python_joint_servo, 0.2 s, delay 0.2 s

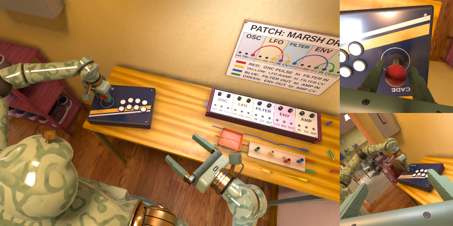R joints -1 47 62 144 -74 83 -23, 318 -268 328, 49 86 -12, 80 -50 -33, 110. L joints 118 31 -110 93 -104 93 -158, 542 151 100, -1 0 -100, 15 99 -1, 46. Torso joints 240. Base. Camera 141 -281 897, 44 13 -89, 24 -97 -2
right.servo_j([-0.013, 0.826, 1.085, 2.508, -1.294, 1.447, -0.394])
right.gripper.move(0.110)
left.servo_j([2.054, 0.535, -1.922, 1.616, -1.817, 1.621, -2.760])
left.gripper.move(0.046)
torso.move(0.240)
base.move(0.000, 0.000, 0.000)

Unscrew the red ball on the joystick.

left.servo_j([2.039, 0.540, -1.897, 1.619, -1.839, 1.640, -2.386])
left.gripper.move(0.000)
base.move(0.000, 0.000, 0.001)
